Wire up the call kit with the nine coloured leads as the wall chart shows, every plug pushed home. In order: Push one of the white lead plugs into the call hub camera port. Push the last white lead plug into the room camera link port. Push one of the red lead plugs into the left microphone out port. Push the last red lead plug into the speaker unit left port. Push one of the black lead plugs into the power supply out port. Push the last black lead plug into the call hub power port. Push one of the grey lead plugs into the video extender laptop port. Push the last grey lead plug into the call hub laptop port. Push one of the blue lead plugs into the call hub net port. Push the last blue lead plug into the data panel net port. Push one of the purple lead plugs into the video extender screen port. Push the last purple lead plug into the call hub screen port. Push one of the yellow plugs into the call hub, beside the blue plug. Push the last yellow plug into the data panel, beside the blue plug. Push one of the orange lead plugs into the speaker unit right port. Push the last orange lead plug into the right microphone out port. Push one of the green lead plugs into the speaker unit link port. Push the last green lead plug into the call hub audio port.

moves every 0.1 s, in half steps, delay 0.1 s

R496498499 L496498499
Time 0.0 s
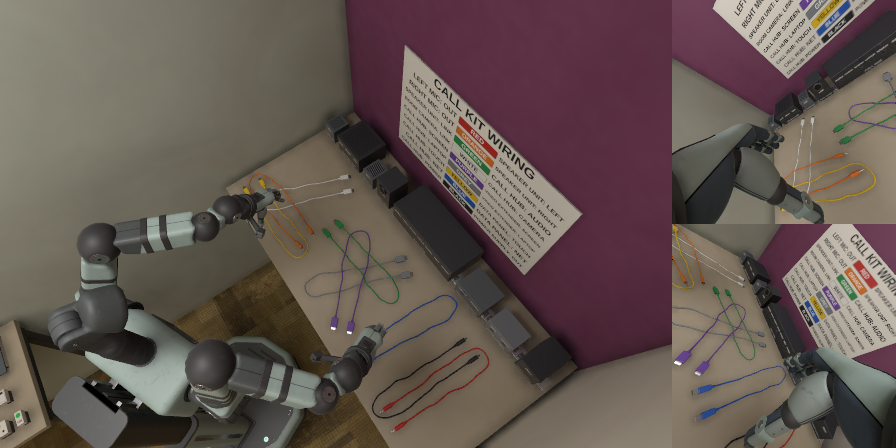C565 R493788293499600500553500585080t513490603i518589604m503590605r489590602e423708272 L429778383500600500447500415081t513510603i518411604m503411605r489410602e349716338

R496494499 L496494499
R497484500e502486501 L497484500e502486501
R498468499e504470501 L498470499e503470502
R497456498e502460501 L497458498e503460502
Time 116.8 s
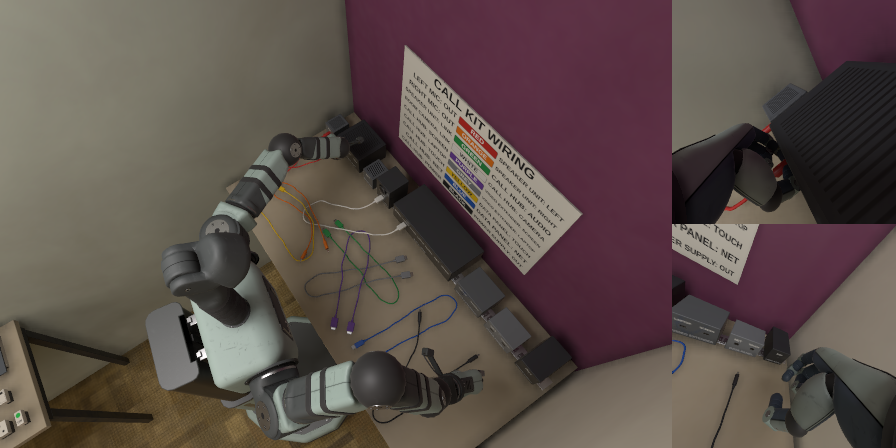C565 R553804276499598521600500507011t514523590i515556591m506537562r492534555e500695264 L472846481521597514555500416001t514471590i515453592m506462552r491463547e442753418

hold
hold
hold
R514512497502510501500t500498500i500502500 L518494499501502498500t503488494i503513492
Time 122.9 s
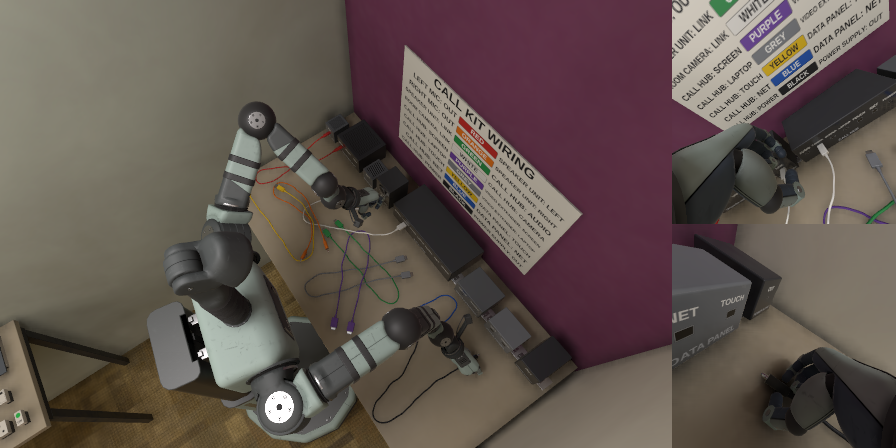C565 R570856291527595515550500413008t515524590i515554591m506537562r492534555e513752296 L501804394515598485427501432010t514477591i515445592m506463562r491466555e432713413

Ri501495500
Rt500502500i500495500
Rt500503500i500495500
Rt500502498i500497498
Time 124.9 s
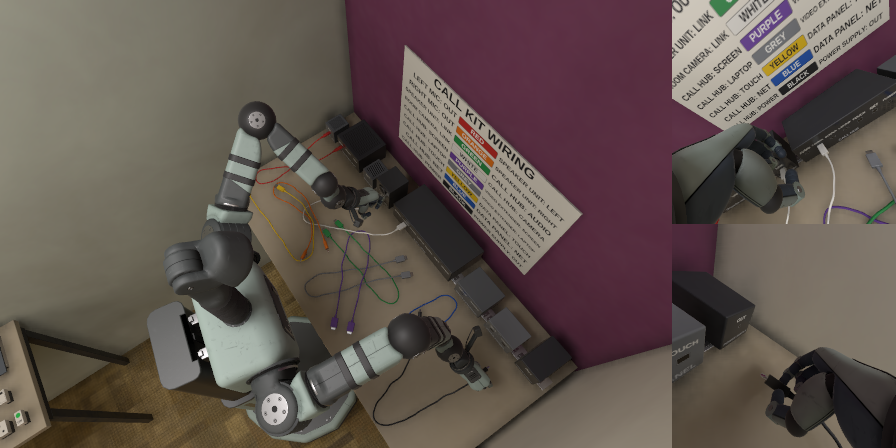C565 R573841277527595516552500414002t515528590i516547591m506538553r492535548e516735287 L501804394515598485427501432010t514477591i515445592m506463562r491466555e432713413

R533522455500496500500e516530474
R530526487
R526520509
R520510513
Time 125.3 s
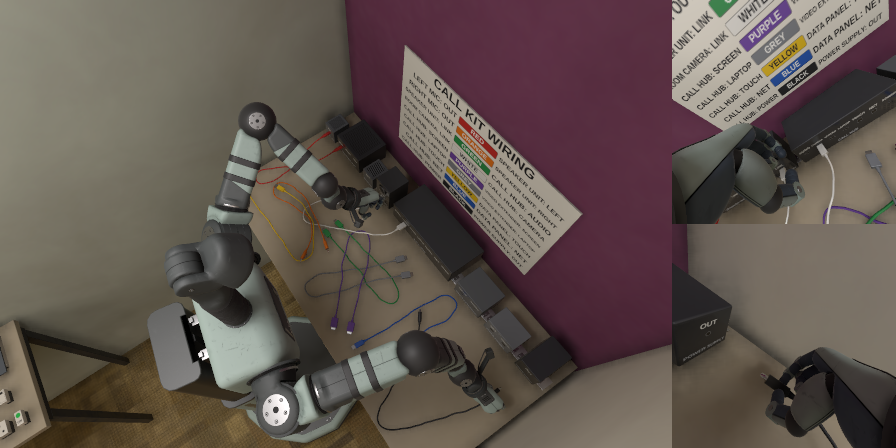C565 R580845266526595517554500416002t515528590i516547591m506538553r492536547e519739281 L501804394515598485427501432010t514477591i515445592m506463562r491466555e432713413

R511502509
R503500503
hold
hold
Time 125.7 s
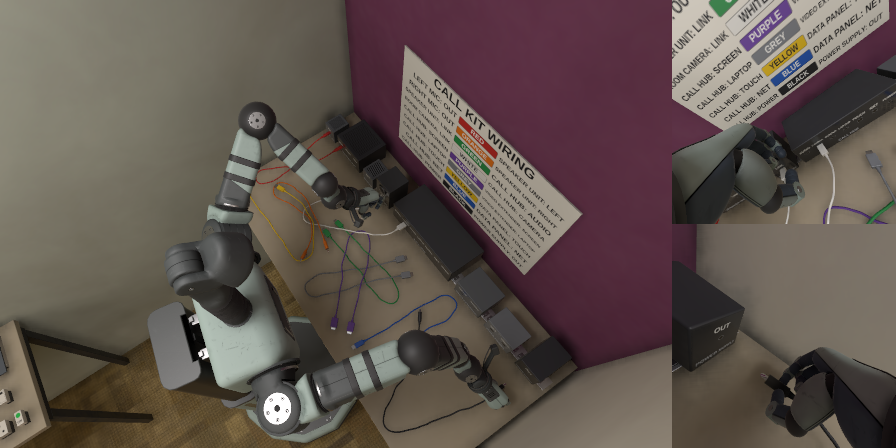C565 R584847268526595516554500416002t515528590i516547591m506538553r492536547e520743281 L501804394515598485427501432010t514477591i515445592m506463562r491466555e432713413

hold
hold
R498498499
hold
R498498499
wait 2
R508498501499502502500
R516498503498504506500
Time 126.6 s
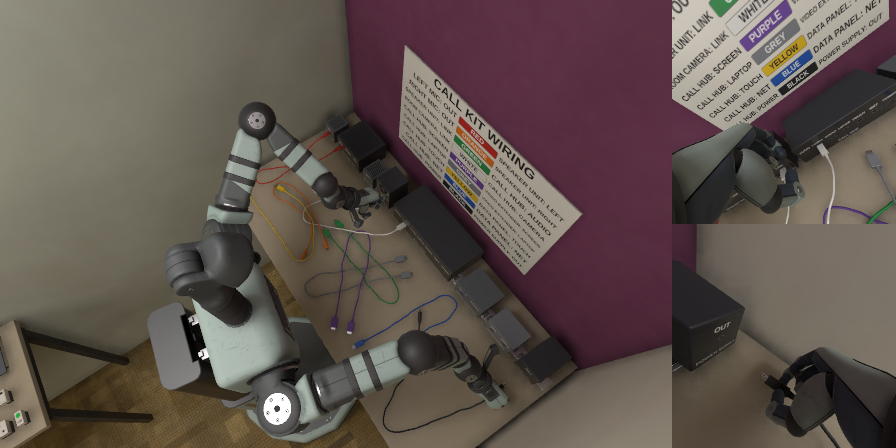C565 R584847268526595516554500416002t515528590i516547591m506538553r492536547e519743281 L501804394515598485427501432010t514477591i515445592m506463562r491466555e432713413

R526500505495506507500
R530500506495508507500
R523498508
R513498506
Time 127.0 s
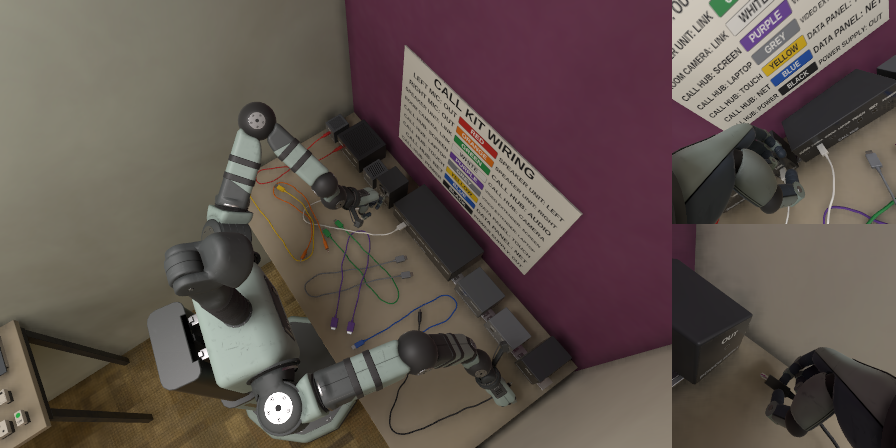C565 R589847270522597513550500413002t515528590i516547591m506538553r492536547e520748282 L501804394515598485427501432010t514477591i515445592m506463562r491466555e432713413

R504498502
hold
hold
hold
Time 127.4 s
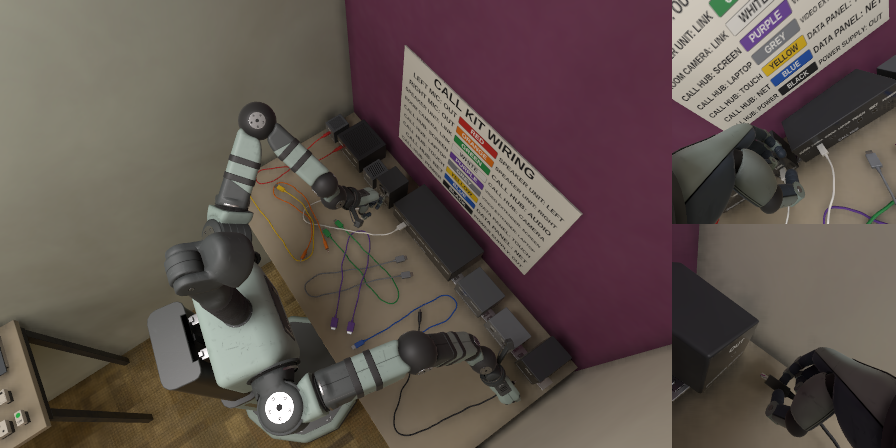C565 R591847270522597512549500413002t515528590i516547591m506538553r492536547e519750282 L501804394515598485427501432010t514477591i515445592m506463562r491466555e432713413

R508498506
R519498512
R524500515
R526500516
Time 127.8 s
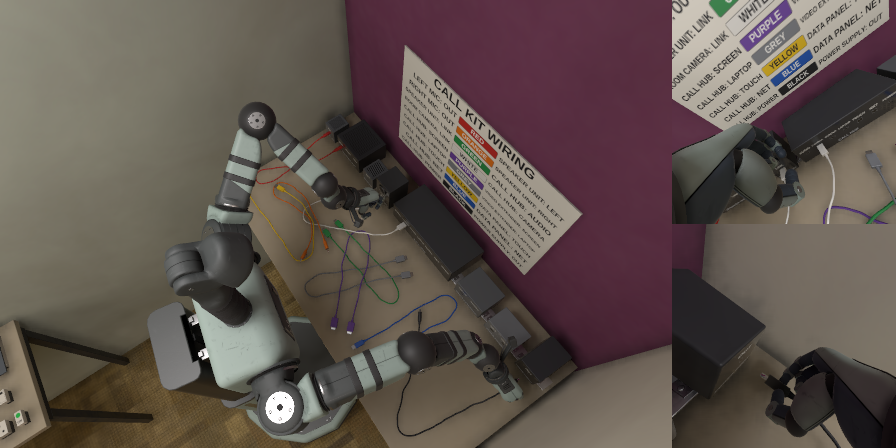C565 R594847272522597512549500413002t515528590i516547591m506538553r492536547e519752283 L501804394515598485427501432010t514477591i515445592m506463562r491466555e432713413

R522498514
R517498512
R512498507
R508498506
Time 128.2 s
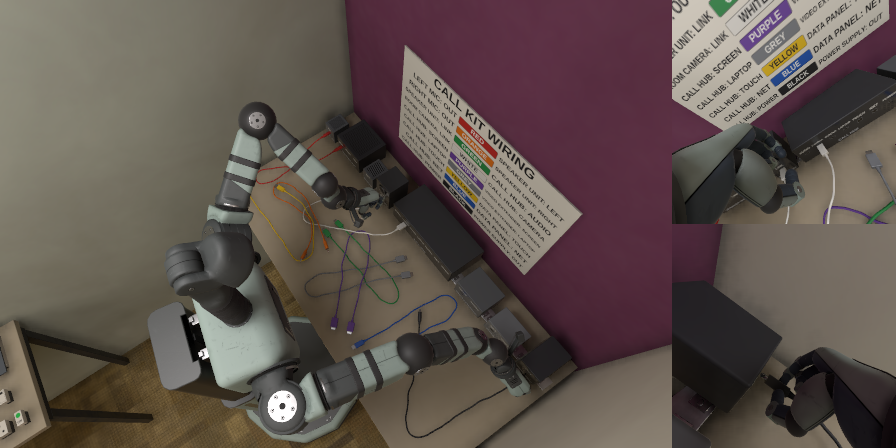C565 R599847276522597512549500413002t515528590i516547591m506538553r492536547e519759283 L501804394515598485427501432010t514477591i515445592m506463562r491466555e432713413

R505498504
Rt502507497i501493496r500501499
Rt503509496i501491495
Rt503511495i502490494
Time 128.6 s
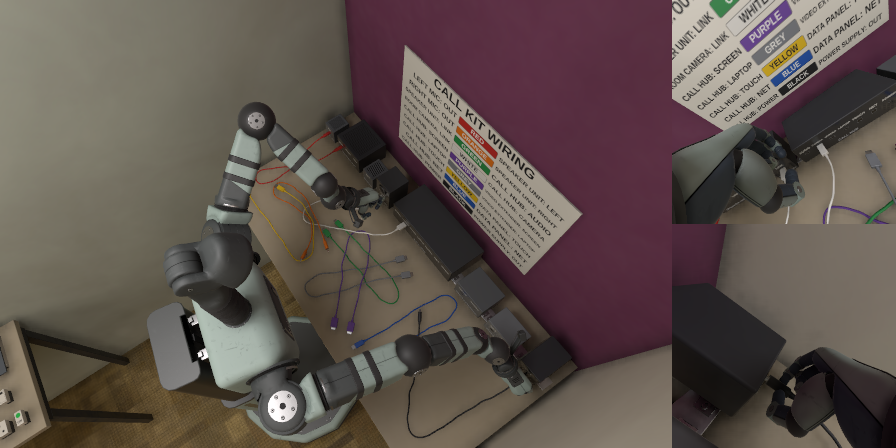C565 R600847276522597512549500413002t514528590i516547591m506538553r492536547e518762283 L501804394515598485427501432010t514477591i515445592m506463562r491466555e432713413

Rt503512494i502489493
Rt503514494i503487492
Rt503516492i503486490
R503496503t504516492i503485490
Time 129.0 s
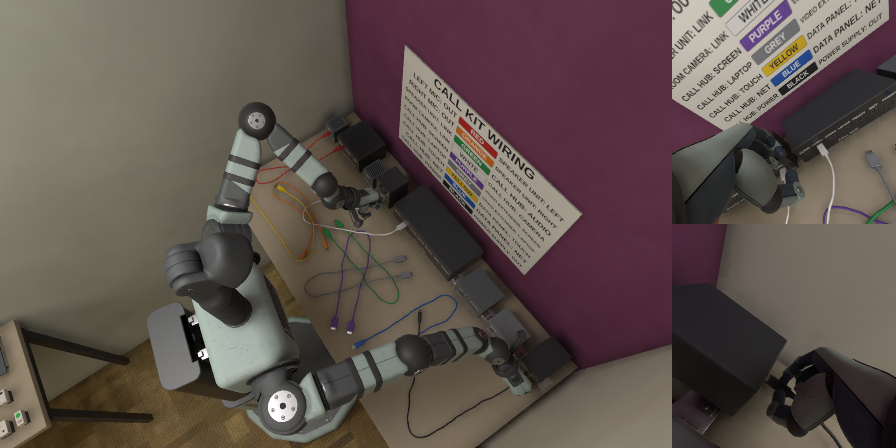C565 R600847276522597512549500413001t514529589i516547591m506538553r492537547e518762283 L501804394515598485427501432010t514477591i515445592m506463562r491466555e432713413

R504496506i503484490
R504494511
R506494511
R507494514
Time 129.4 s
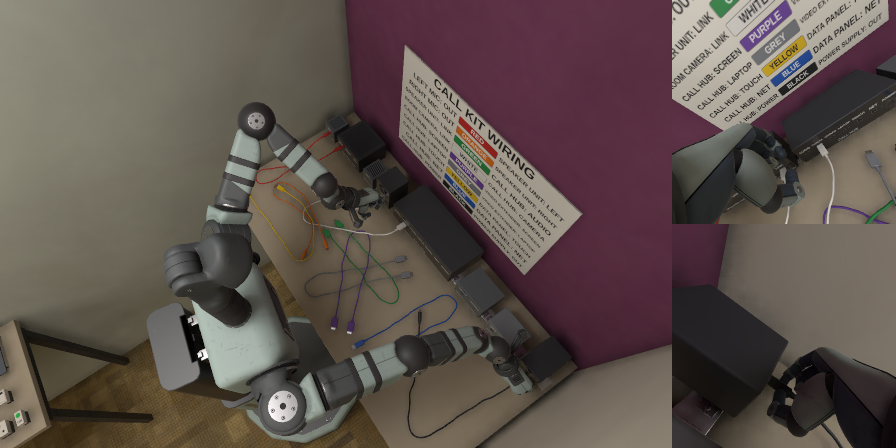C565 R601847277522597512549500413001t514529589i516547591m506538553r492537547e518764283 L501804393515598485427501432010t514477591i515445592m506463562r491466555e432713413

R508494517
R510494517
R511494520
R511492520
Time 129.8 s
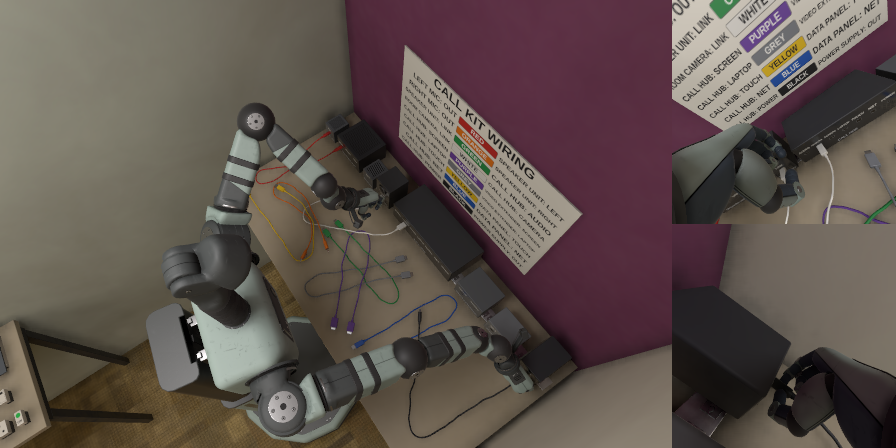C565 R602847278522597512548500412001t513529589i516547591m506538553r492537547e517767283 L501803393515598486427501432010t514477591i515445592m506463562r491466555e432713413

R509494519
Rt504515492
hold
hold
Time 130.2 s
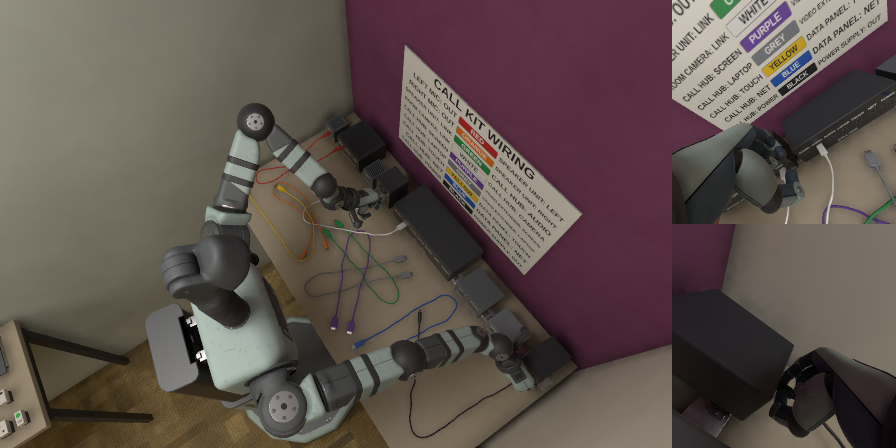C565 R602847278522597512548500412000t511530588i516547592m506538553r492537547e516771282 L501803393515598486427501432010t514477591i515445592m506463562r491466555e432713413

hold
R502492512500498500500t504511495i502487492 L508500486
R499492508499498502500t502504499i501495498 L520500465
R496492505498496504500t500499500i500499500 L534500436
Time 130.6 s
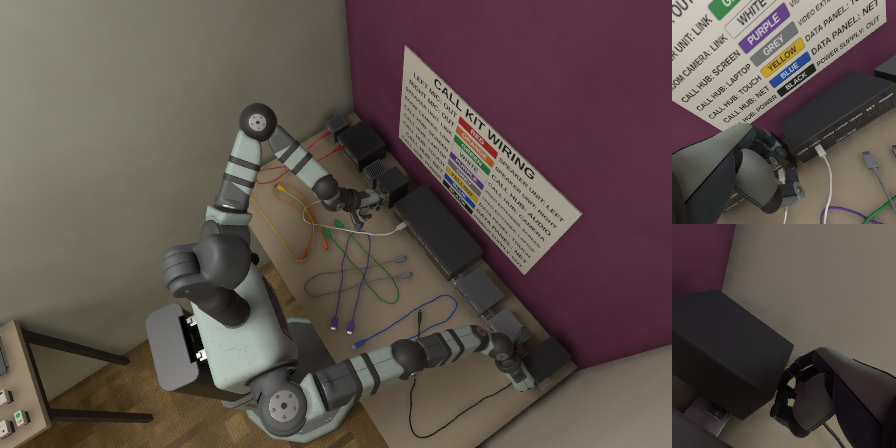C565 R602847278522597511548499412000t511530588i516548592m506538553r492537547e516771282 L502804391515598485427501432010t514477591i515445592m506463562r491466555e434713412

R492490503498496504500i499500500 L543500412497498501500
R493492501498498504500t500498500i500499499 L546500400
R493492501498500504500i500499498 L542498403e583498416
R493490501498500504500t500496500i500500498 L531498424e559504434
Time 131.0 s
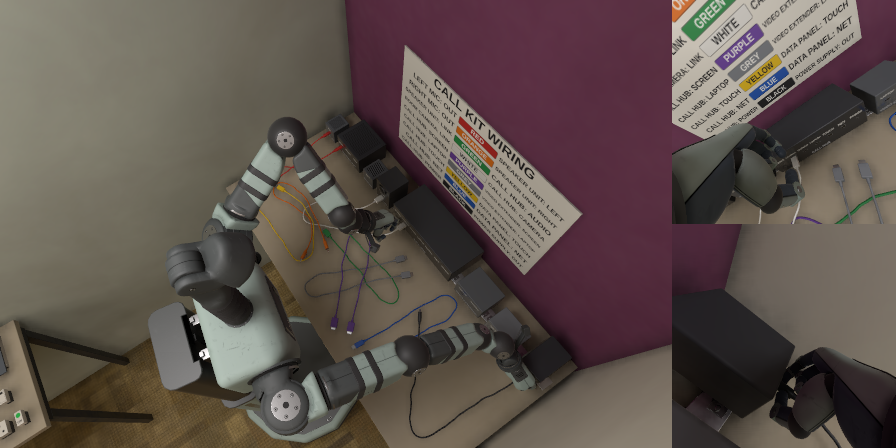C565 R602847279519598510549500413003t511529589i515551593m506538553r492537547e517767283 L512804372514598484427500431010t514477591i515445592m506463562r491466555e451709397

R491486500t501495501i500505498m500499503r500499502 L519498452501500498500e537506455
R485476495497500501500t502496501i499505498m500500505r500498505 L507498479
R481464489t503499501i500503499m500500505r500497505
R468462477501498498500t502496501i499504500m500500505r500498505 L497498501
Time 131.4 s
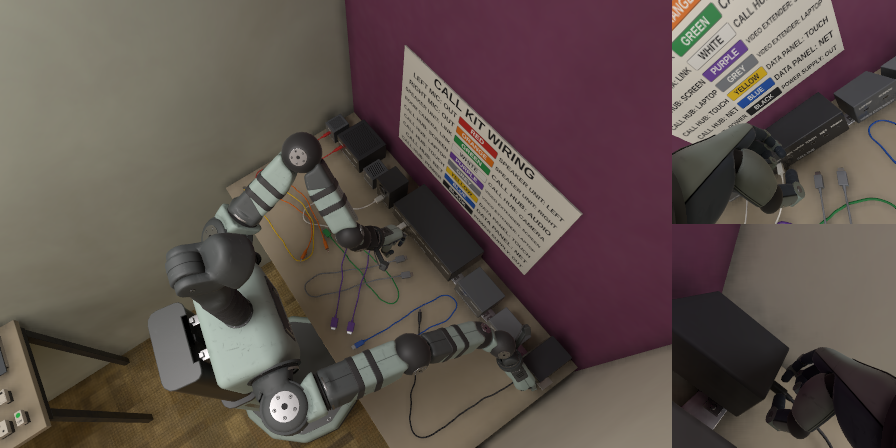C565 R601843278517598509549500413009t512524589i515555591m506537556r492535550e517763284 L516804363514598485428500431010t514477591i515445592m506463562r491466555e460709386

R455466467502494496500t501497501m500499504r500499504e515400476 Le502504501
R446470463503488497500i500502501m500499504r500500503e512406462
R436478457504480495500e507412453
R427486453506476492500r500500501e501420448
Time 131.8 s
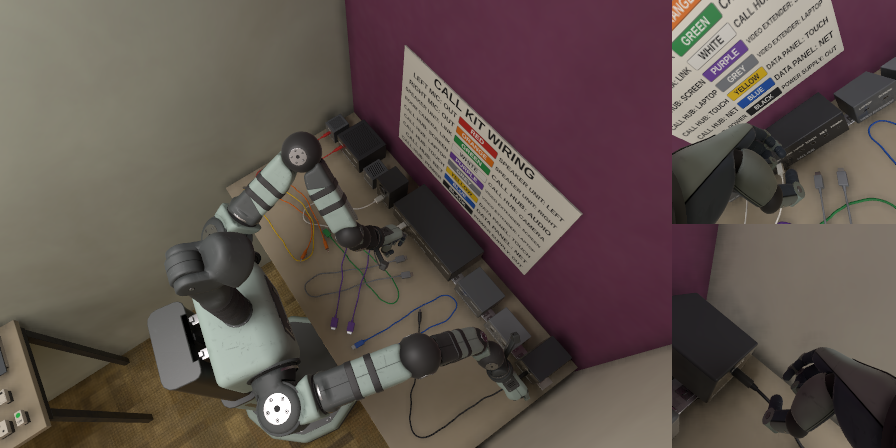C565 R591836271519597513555500417013t514522590i514558591m506537562r492533554e520742280 L516804363515598485427500431010t514477591i515445592m506463562r491466555e460709386

R416494448506474492500e499436443
R403498436505470493500 L497500501
R394500432503468497500
R391500431503470497500
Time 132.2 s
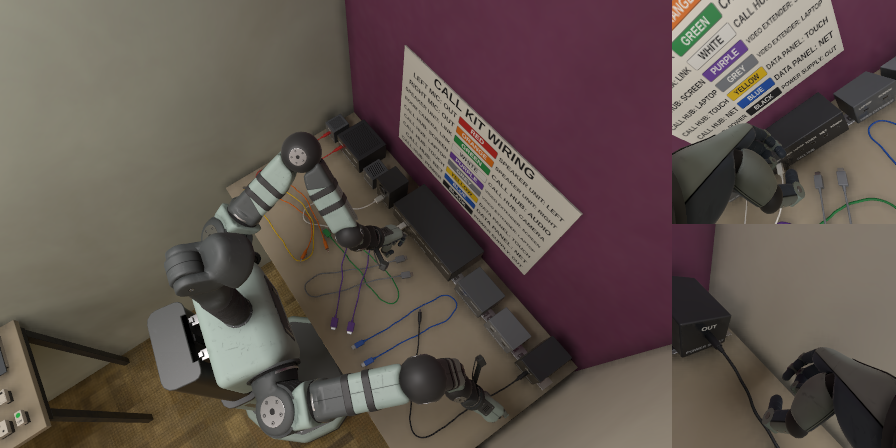C565 R572835260520596521572500430013t514522590i515558592m506537562r492533555e520726267 L516804363515598485427500431010t514477591i515445592m506463562r491466555e460709386

R392500431503476497500
R394502432501482498500
R398508434500486500500
R402514435502488501500
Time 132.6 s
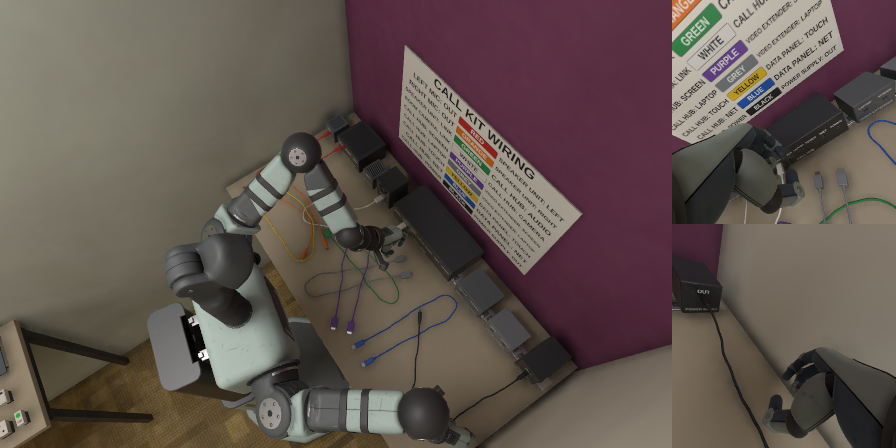C565 R549836245518595525582500443013t514521590i515558592m506537562r492533555e519720252 L516804363515598485427500431010t514477591i515445592m506463562r491466555e460709386

R419514445503492499500
R445512461501494498500
R468508477
R485502494
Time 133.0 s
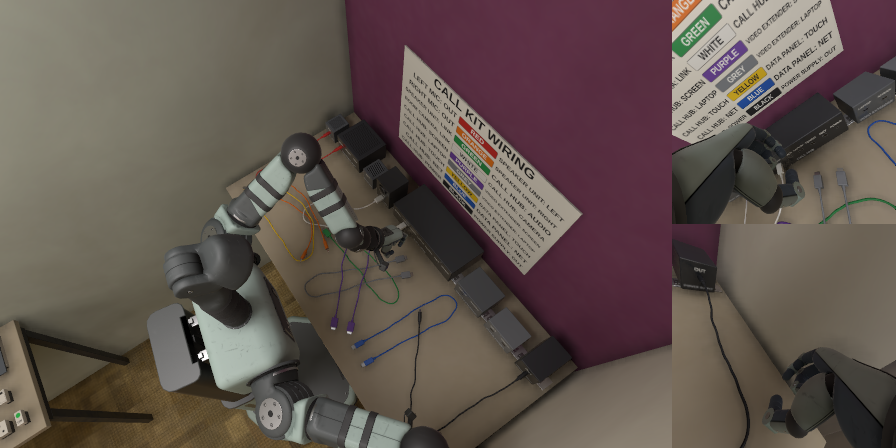C565 R534839234517595527585500448013t514521590i515558592m506537562r492533555e518726236 L516804363515598485427500431010t514477591i515445592m506463562r491466555e460709386

hold
hold
hold
hold
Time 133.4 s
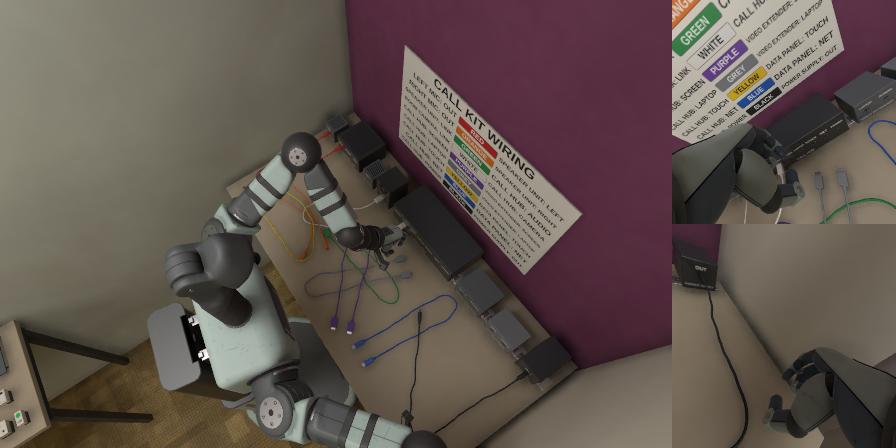C565 R533839234516595527585500448013t514521590i515558592m506537562r492533555e518728234 L516804363515598485427500431010t514477591i515445592m506463562r491466555e460709386

hold
L497498503
hold
hold
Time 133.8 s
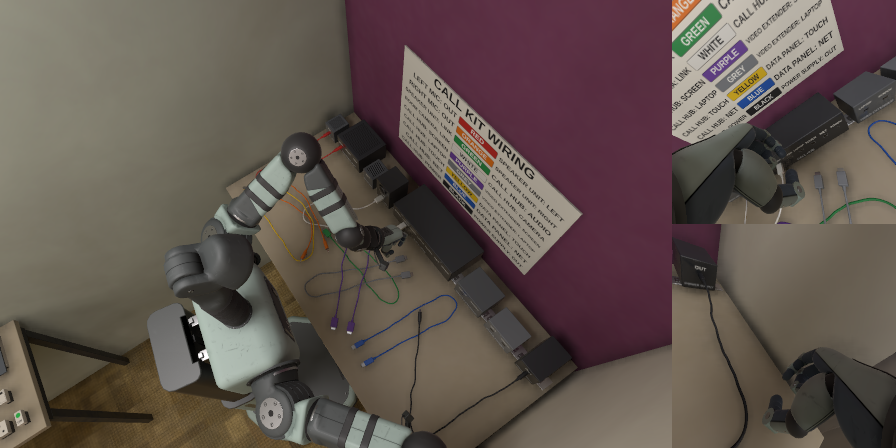C565 R533839234516595527585500448013t514521590i515558592m506537562r492533555e518728234 L516804363515598485427500431010t514477591i515445592m506463562r491466555e460709386

hold
L496500500
B500501501
B499507508
B497518522
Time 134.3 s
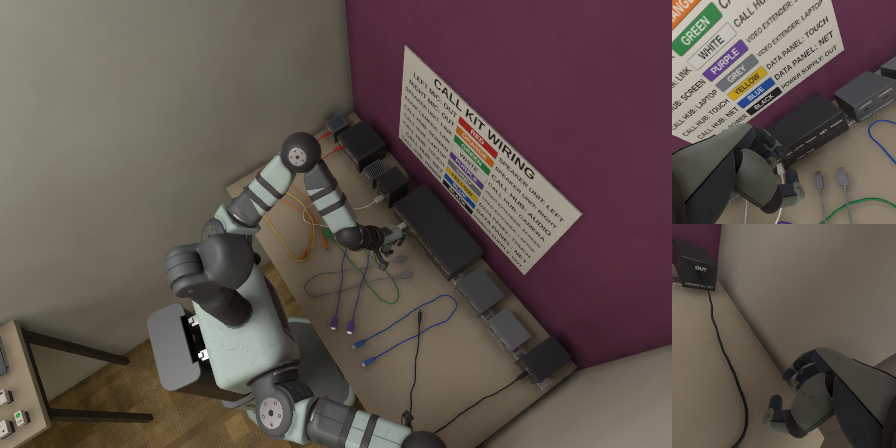C565 R533839234516595527585500448013t514521590i515558592m506537562r492533555e518728234 L516804363515598485427500431010t514477591i515445592m506463562r491466555e460709387

B494530539
B492541552
B490550562
B489555568
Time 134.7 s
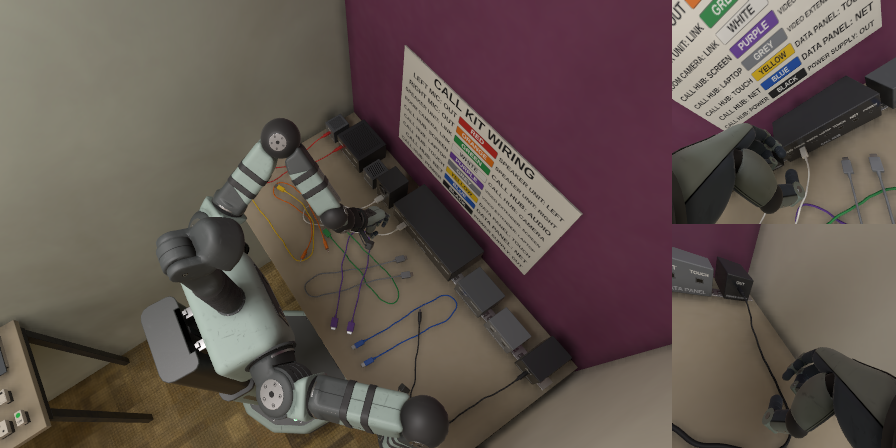C565 R532839257513595529590500457013t514521590i515558592m506537562r492533555e517728255 L502804383516598487435500424010t514477591i515445592m506463562r491466555e443709402

B488555569
B488553567
B490548561
B492540550
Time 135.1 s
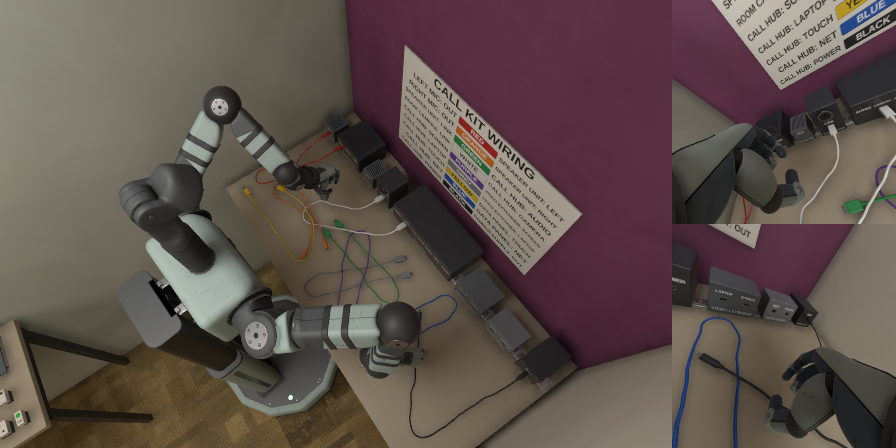C565 R522839303507595531597500477013t514521590i515558592m506537562r492533555e509728297 L466804420519598490452500412010t514477591i515445592m506463562r491466555e406709424

B494529537
B497517522
hold
hold
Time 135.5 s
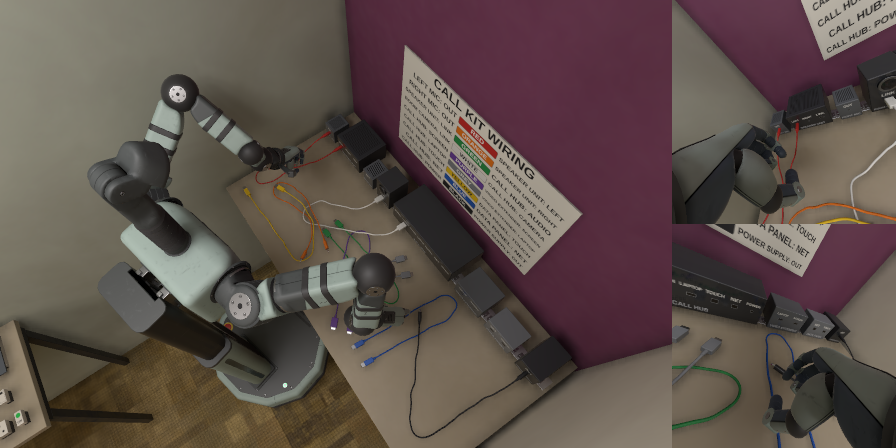C565 R512838327504595531599499489013t514521590i515558592m506537562r492533555e500728319 L442804437520598492463500407010t514477591i515445592m506463562r491466555e383709434

hold
hold
hold
hold
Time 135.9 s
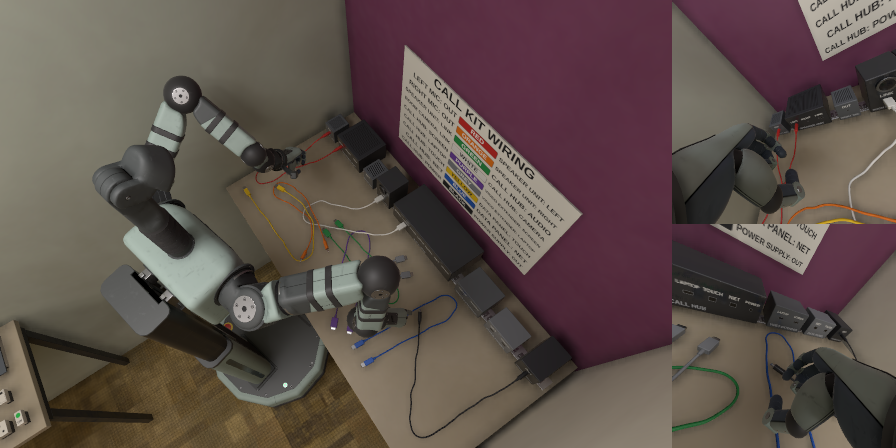C565 R514839325503595532599500489013t514521590i515558592m506537562r492533555e500728319 L444804435519598492463500407010t514477591i515445592m506463562r491466555e383709434

hold
hold
hold
L499498499
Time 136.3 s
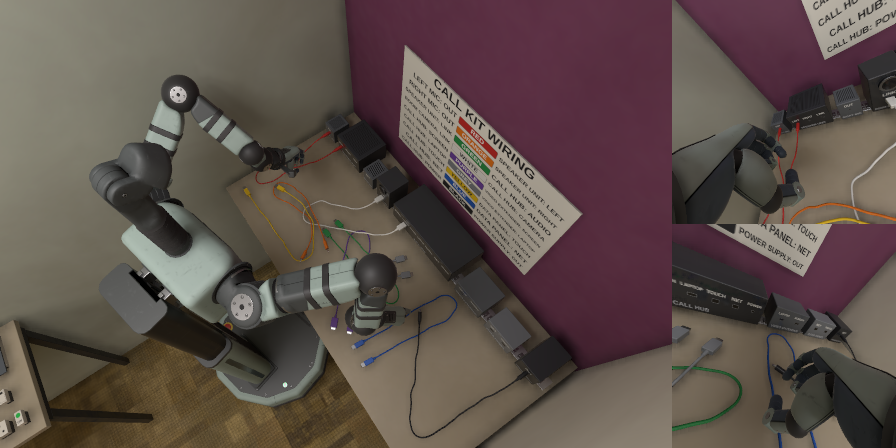C565 R513839326504595531599500489013t514521590i515558592m506537562r492533555e500728319 L443804436520598492463500407010t514477591i515445592m506463562r491466555e383709434

R503496495
R516492485
R537494470500502500500
R561504451
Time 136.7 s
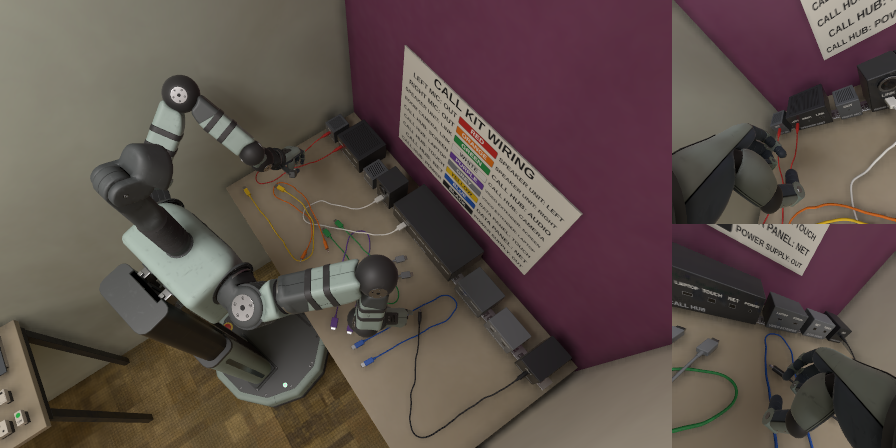C565 R515838325504595531599500489013t514521590i515558592m506537562r492533555e500727318 L444804436520598492463500407010t514477591i515445592m506463562r491466555e383709434

R573512443499504499500
R558518454
R537516470 L497500500
R515508487
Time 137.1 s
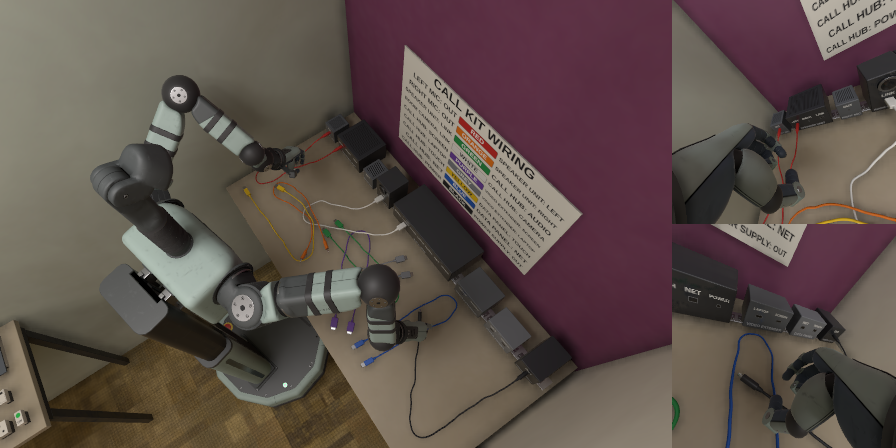C565 R529841314504595531599500486013t514521590i515558592m506537562r492533555e501730313 L444804436520598492463500407010t514477591i515445592m506463562r491466555e383709434

hold
hold
hold
hold
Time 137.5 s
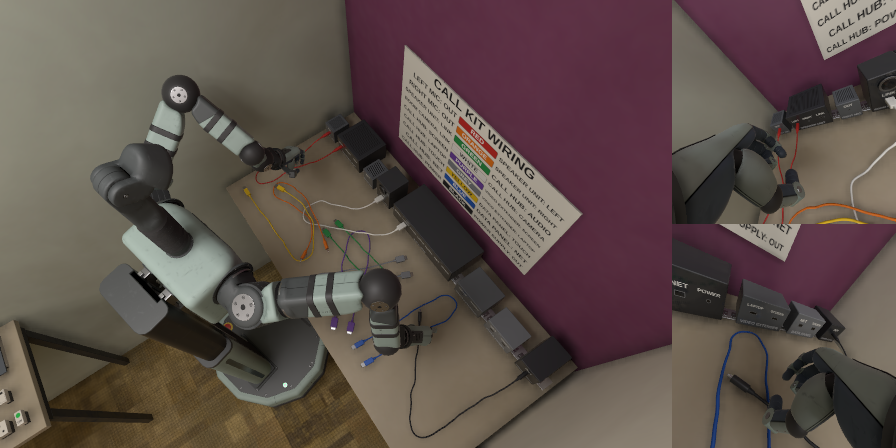C565 R531842313505595531599500486013t514521590i515558592m506537562r492533555e502731312 L443804436520598492463500407010t514477591i515445592m506463562r491466555e383709434

hold
R499498501
hold
hold
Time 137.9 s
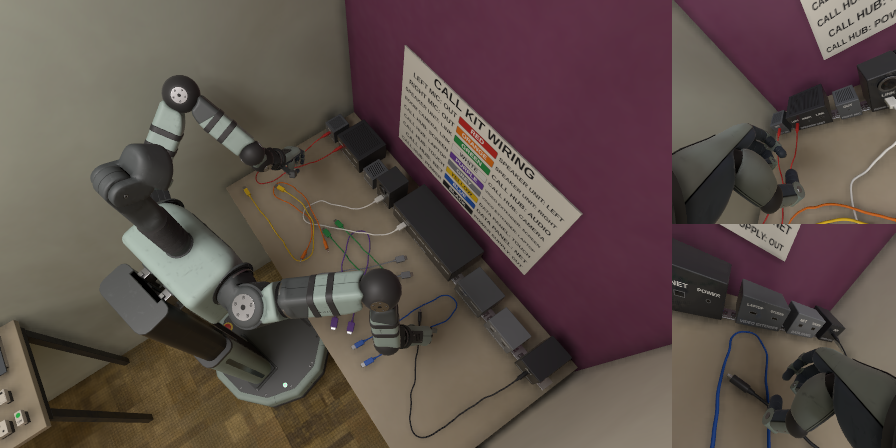C565 R531843313505595531599500486013t514521590i515558592m506537562r492533555e502731312 L444804436520598492463500407010t514477591i515445592m506463562r491466555e383709434

R499510517
R502524533499500501500
R504538544
R503548546
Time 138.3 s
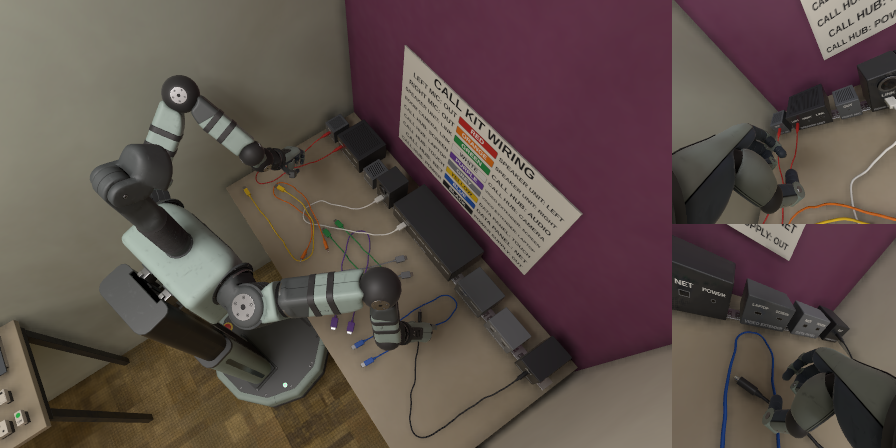C565 R532845316504595531599500486013t514521590i515558592m506537562r492533555e502733314 L443804436520598492463500407010t514477591i515445592m506463562r491466555e383709434

R501544528
R499534511
R499522501
R497510497
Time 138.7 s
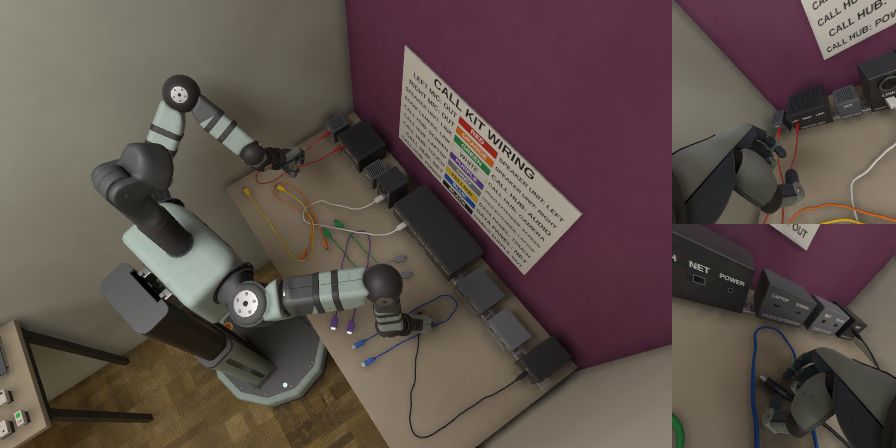C565 R533855323504595530599500486013t514521590i515558592m506537562r492533555e503741318 L444804436520598492463500407010t514477591i515445592m506463562r491466555e383709434

hold
hold
R497500500i499500500
hold
Rt501501500i500498500
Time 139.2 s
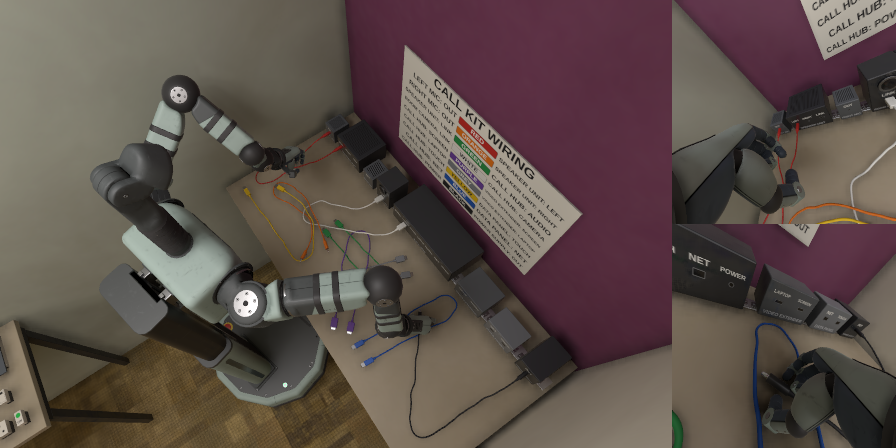C565 R533856323504595530599500486013t514522590i514558592m506537562r492533555e503742318 L444804436520598492463500407010t514477591i515445592m506463562r491466555e383709434

R497498500t501505500i501495500
hold
Ri500495500
R497496500i500495500
Ri501495500
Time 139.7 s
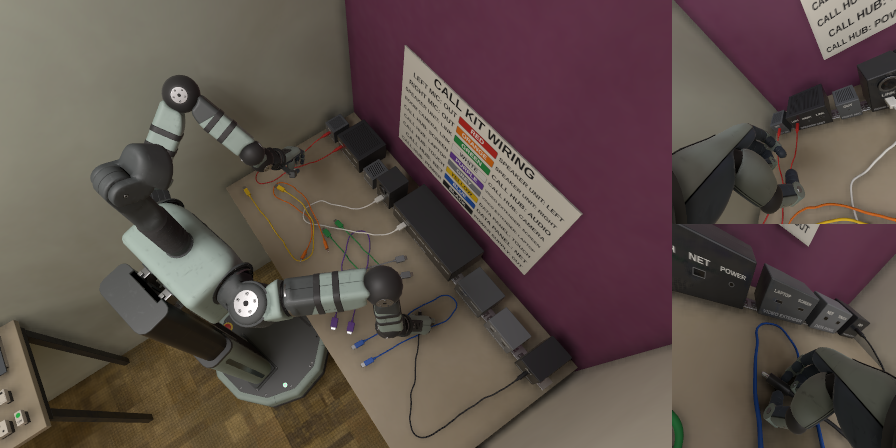C565 R533856323504595530599500486006t515526590i515552592m506537562r492533555e503742318 L444804436520598492463500407010t514477591i515445592m506463562r491466555e383709434

Rt500501500i501495500
Rt500502500i501495500
Rt500501499i500497499
Rt501508496i501493495m500500498r500501498
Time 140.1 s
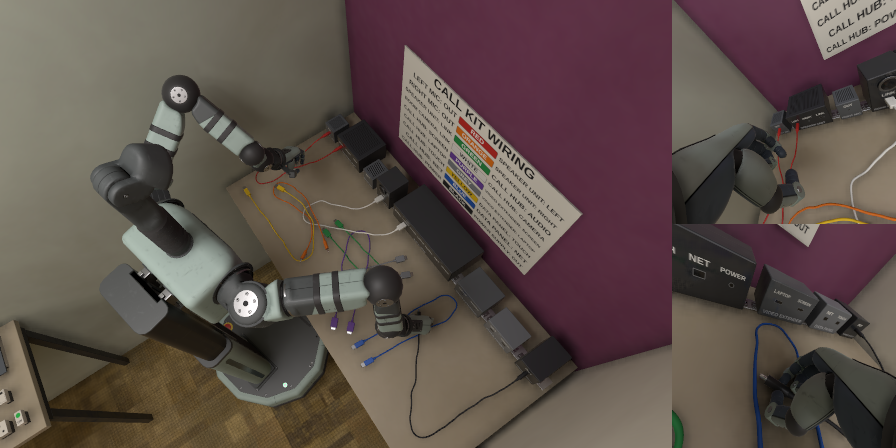C565 R533856323504595530599500486003t515527591i516548592m506537562r492533555e503742318 L444804436520598492463500407010t514477591i515445592m506463562r491466555e383709434

Rt502514492i503488491m500500497r500500497
Rt502515492i503487491
Rt502515493i503486492m500500497r500500498
Rm500500497r500500498
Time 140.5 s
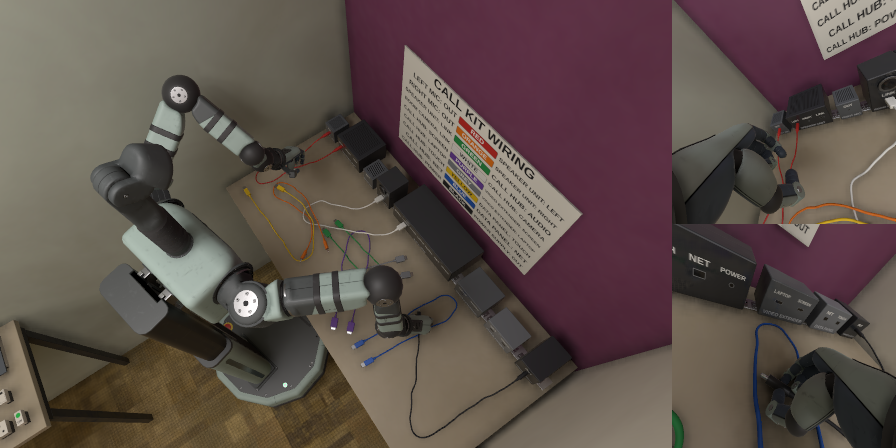C565 R533856323504595530599500486001t515528589i516547591m506537560r492534552e503742318 L444804436520598492463500407010t514477591i515445592m506463562r491466555e383709434

R497492500r500500498
R497480500i503486491m500500497r500500498
R497460503500506500500
R494442505500514500500t502515492m500500497r500500498
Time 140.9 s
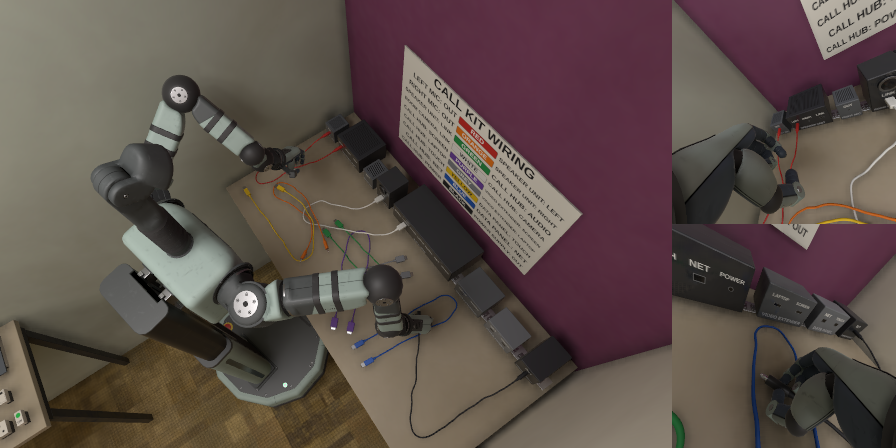C565 R533853323504595530599500486001t515528590i516546591m506537556r492534550e503740318 L444804436520598492463500407010t514477591i515445592m506463562r491466555e383709434

R486438515501530501500
R480442523501546501500
R480456529500554500500m500501499r500501499e483464544
R481470530499558501500e485492567
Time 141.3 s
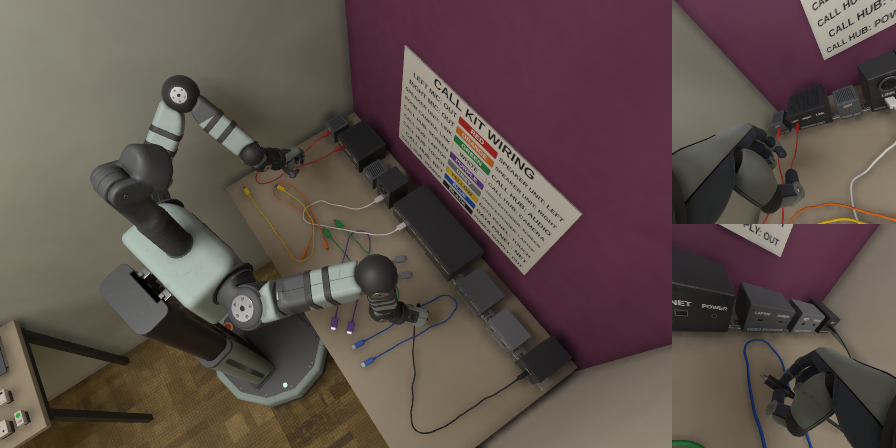C565 R530841327511595529592501461001t515528590i516546591m506537554r492534548e500727319 L443804436520598492463500407010t514477591i515445592m506463562r491466555e383709434

R480488531499562501500
R480504534499564499500
R487520533499556499500m500500499r500501499
R498530531500544500500
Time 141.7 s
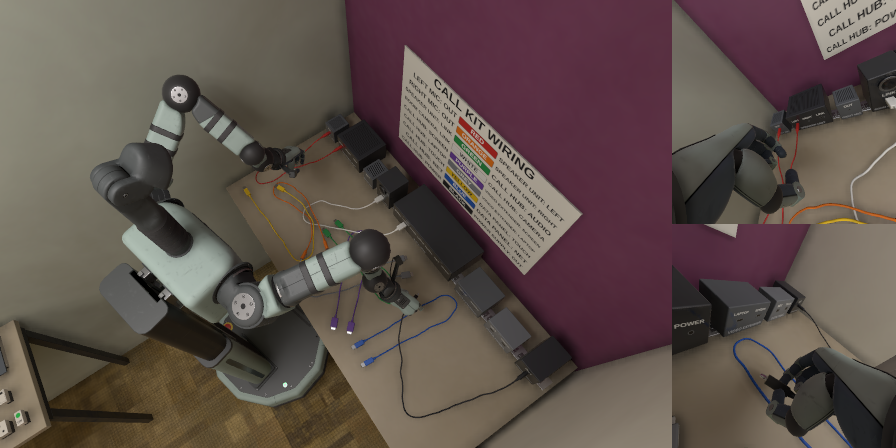C565 R528840334523595521566501425001t515528590i516546591m506538553r492535548e497728334 L444804436520598492463500407010t514477591i515445592m506463562r491466555e383709434

R511530528500526500500
R523524525500510500500
R522516518
R513506512500500500500
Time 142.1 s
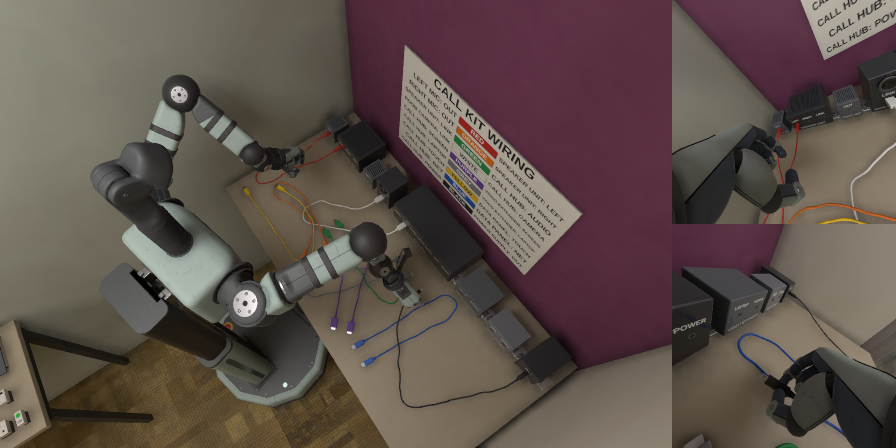C565 R532846339526595517553501415001t515528590i516546591m506538552r492536547e496736342 L444804436520598492463500407010t514477591i515445592m506463562r491466555e383709434

R505500506
R501498501
hold
hold
R505498509499504501500
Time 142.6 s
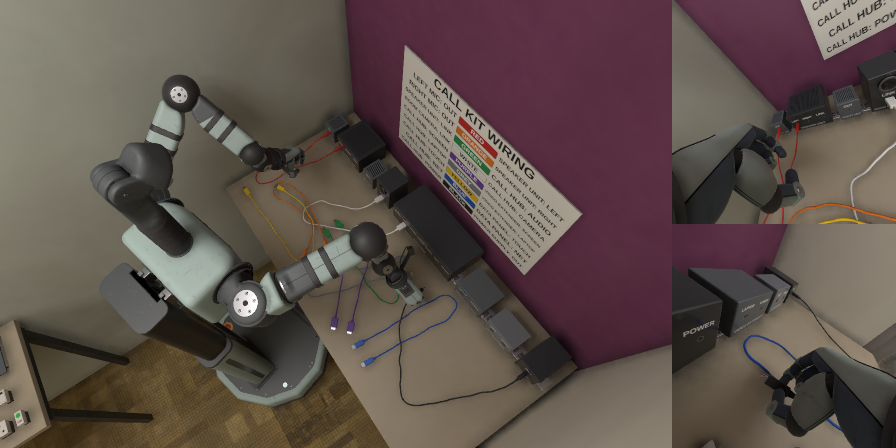C565 R533847340526595517553501415001t515528590i516546591m506538552r492536547e495738343 L443804436520598492463500407010t514477591i515445592m506463562r491466555e383709434

R513498518497508505500
R523500525494510508500
R527500530494510508500
R523498525497506505500
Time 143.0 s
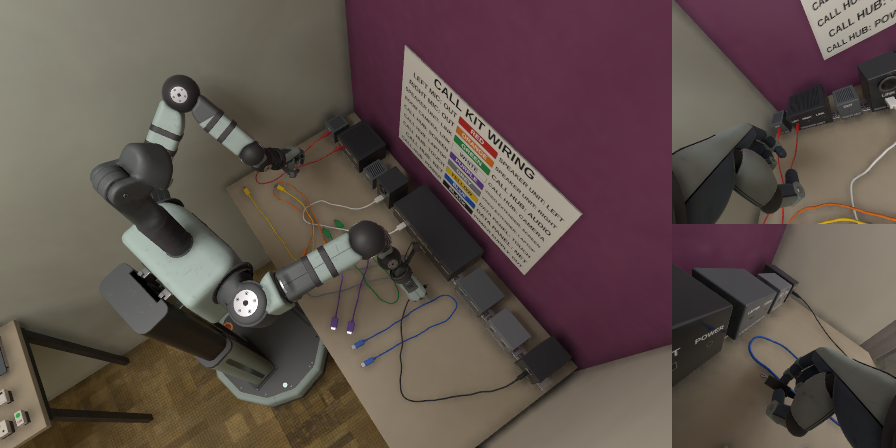C565 R536847343523596513548500412001t515528590i516546591m506538552r492536547e495739345 L444804436520598492463500407010t514477591i515445592m506463562r491466555e383709434

R516496515
R508498506
hold
hold
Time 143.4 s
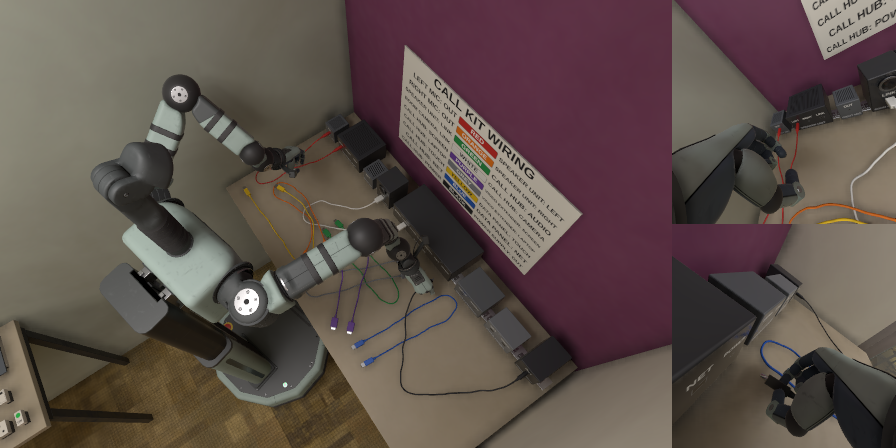C565 R541847347521597511546500411001t515528590i516546591m506538552r492536547e494742347 L444804436520598492463500407010t514477591i515445592m506463562r491466555e383709434

hold
R507496505500498497500
R514496509503496495500
R519498512505496493500
